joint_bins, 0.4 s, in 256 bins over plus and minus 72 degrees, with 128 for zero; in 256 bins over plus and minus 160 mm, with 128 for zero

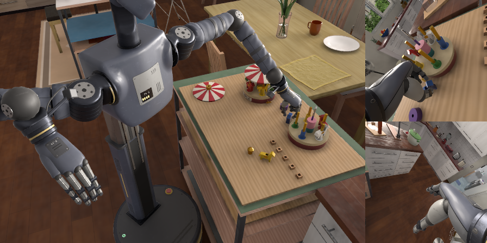R joints 67 124 -36 132 112 -71 20, 304 -408 1329, 0 0 -100, 100 0 0, 96, tips 15 -12 123, 21 106 124, 4 106 125, -13 107 122, -28 104 102. L joints 67 87 -108 90 45 -18 52, 440 571 927, -1 7 -100, -98 -19 0, 14, tips 16 -26 124, 15 -67 126, 6 -43 74, -10 -40 66, -21 -39 59. Torso joints 847. Base. Camera 796 -569 1903, -51 54 -67, 76 65 -5

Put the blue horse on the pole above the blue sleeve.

128 128 128 128 128 128 128 255 128 128 128 128 128 128 128 128 128 128 128 128 128 128 128 127 128 128 128 127 128 129 7 127 126 128 128 132 128 128 128 128 128 128 128 128 128 128 128 128 128 128
